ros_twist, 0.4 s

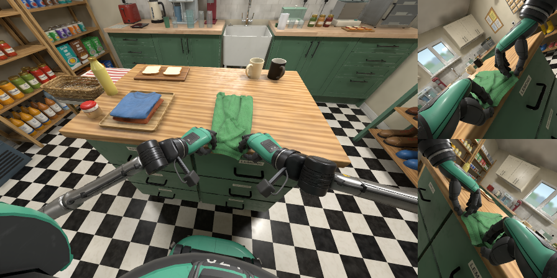R 421 -62 911, 34 25 -91, 74 53 42, 10, tips 15 36 124, 21 59 125, 4 63 125, -13 56 122, -28 58 109. L 423 58 909, 35 -25 -90, -74 51 -43, 10, tips 15 -37 124, 21 -55 125, 4 -68 125, -13 -58 122, -28 -59 109. Base. Head 9 43. Camera 128 12 1307, 64 11 -76, 15 -99 -2

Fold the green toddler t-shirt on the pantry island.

right_twist: {linear: {x: 0.005, y: 0.003, z: 0.003}, angular: {x: -0.06, y: 0.08, z: 0.02}}
right_gripper: {position: 0.011}
right_thumb: {thumb_x: -0.001, thumb_y: -0.002, thumb_z: 0.001}
right_index: {index_x: 0.000, index_y: 0.004, index_z: 0.001}
right_middle: {middle_x: 0.000, middle_y: 0.000, middle_z: 0.000}
right_ring: {ring_x: 0.000, ring_y: 0.000, ring_z: 0.000}
right_little: {little_x: 0.000, little_y: 0.000, little_z: 0.000}
left_twist: {linear: {x: 0.010, y: -0.009, z: 0.003}, angular: {x: 0.06, y: 0.09, z: 0.00}}
left_gripper: {position: 0.010}
left_thumb: {thumb_x: 0.000, thumb_y: 0.000, thumb_z: 0.000}
left_index: {index_x: 0.000, index_y: -0.003, index_z: 0.000}
left_middle: {middle_x: 0.000, middle_y: 0.000, middle_z: 0.000}
left_ring: {ring_x: 0.000, ring_y: 0.000, ring_z: 0.000}
left_little: {little_x: 0.000, little_y: 0.000, little_z: 0.000}
cmd_vel: {linear: {x: 0.000, y: 0.000}, angular: {z: 0.000}}
head: {pan: 0.00, tilt: 0.00}
